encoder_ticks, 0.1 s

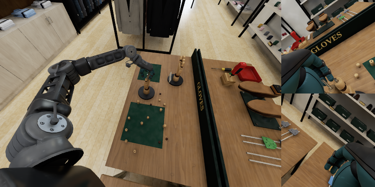R joints 36 106 -28 131 -110 78 -103, 422 -458 1123, 0 1 -100, 76 -65 0, 56, tips 15 11 124, 24 82 125, 6 82 125, -10 41 66. L joints 36 72 -37 86 104 -58 -44, 553 446 960, 3 -6 -100, -73 68 -7, 27, tips 14 -25 124, 24 -68 126, 6 -67 125, -10 -41 59. Torso joints 369. Base. Head 53 56. Camera 203 57 1521, 33 45 -83, 80 -60 0
2461,3250,1728,3534,797,2937,876,56,15,11,124,24,82,125,6,82,125,-10,41,66,2456,2871,1622,3028,3230,1391,1543,27,14,-25,124,24,-68,126,6,-67,125,-10,-41,59,369,0,0,2048,2652,2686

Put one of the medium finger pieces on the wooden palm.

2461,3251,1728,3534,797,2937,876,56,15,11,124,24,82,126,6,82,125,-10,41,66,2456,2871,1622,3028,3230,1391,1543,28,15,-26,124,24,-68,126,6,-69,125,-10,-40,67,369,0,0,2048,2651,2686
